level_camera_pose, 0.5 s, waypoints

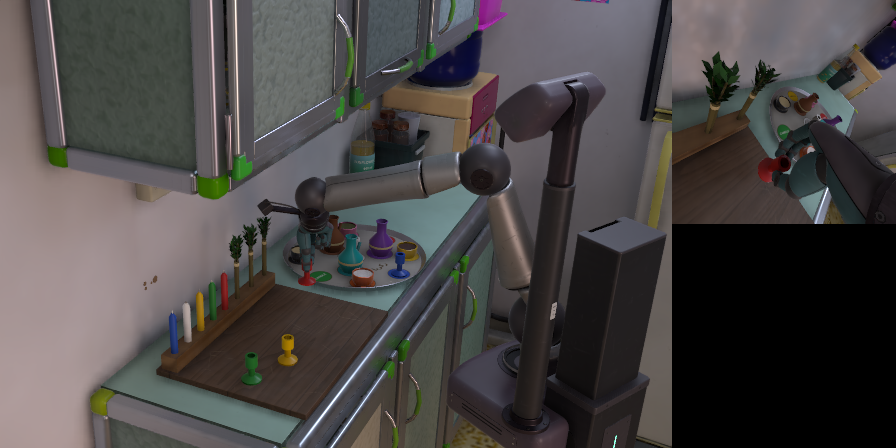R -42 860 1693, 0 100 -1, 1 1 100, 16, tips 15 31 124, 24 62 125, 6 62 125, -10 43 56, -22 41 51. Base. Camera 976, 1 41 91, 100 -3 0
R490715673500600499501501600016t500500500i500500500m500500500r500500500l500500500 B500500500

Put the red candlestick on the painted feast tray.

R504714724500600500494500600002t501512497i499494499m500495498
